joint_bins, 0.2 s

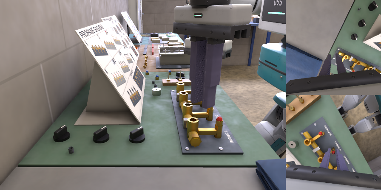R joints 99 -3 -96 88 -80 84 -139, 375 93 55, 0 0 -100, -76 65 0, 22. L joints 121 65 -109 101 104 -96 -111, 439 360 147, 0 0 -100, 56 -83 0, 19. Torso joints 293. Base. Camera 531 757 316, 5 -93 -37, -100 -4 -3

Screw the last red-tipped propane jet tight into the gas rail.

128 128 128 128 128 128 128 1 128 128 128 128 128 128 128 39 128 128 128 128
